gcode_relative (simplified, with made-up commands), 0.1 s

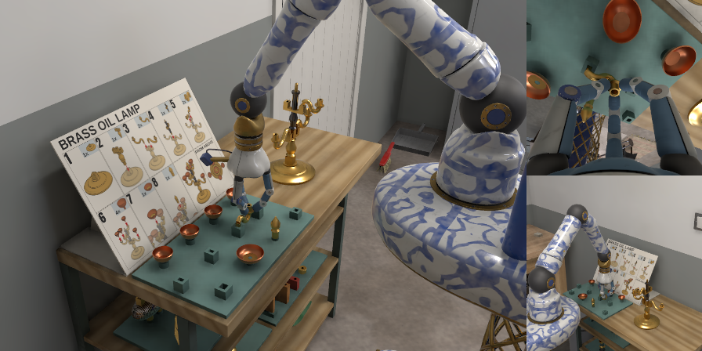R 485 153 63, 0 0 -100, 10 -99 0, 16, tips 0 -15 147, 14 8 146, -14 8 147. Base. Camera -131 945 712, 51 -70 -49, -80 -59 1

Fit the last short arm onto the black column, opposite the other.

G91 G1 X0.0 Y0.0 Z0.0 A0.0 B0.0 C0.0 S0.0
M100 (middle) 1.9 -1.2 0.1
